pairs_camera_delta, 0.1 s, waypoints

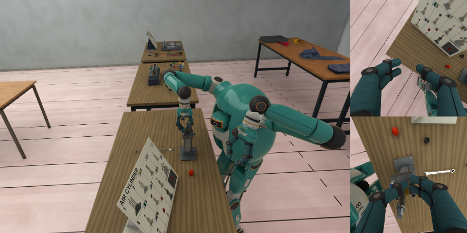R 56 72 1309, 3 86 51, -99 -4 11, 2, tips 0 -10 145, 12 10 146, -12 9 146. L 235 169 885, -33 91 27, -51 -41 76, 30, tips 0 24 146, 12 -23 147, -12 -23 147. Base. Camera 940, -3 -86 -51

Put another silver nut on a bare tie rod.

R: position x=+1 y=+2 z=+1 rotation rx=+0.2 ry=+0.1 rz=-0.1 grip=-2 thumb thumb_x=+0 thumb_y=+4 thumb_z=-2 index index_x=+0 index_y=-5 index_z=-2 middle middle_x=+0 middle_y=-3 middle_z=-1 | L: position x=+0 y=+0 z=+0 rotation rx=-0.1 ry=+0.2 rz=+0.0 grip=-1 thumb thumb_x=+0 thumb_y=+1 thumb_z=+0 index index_x=+0 index_y=-1 index_z=+0 middle middle_x=+0 middle_y=-1 middle_z=+0
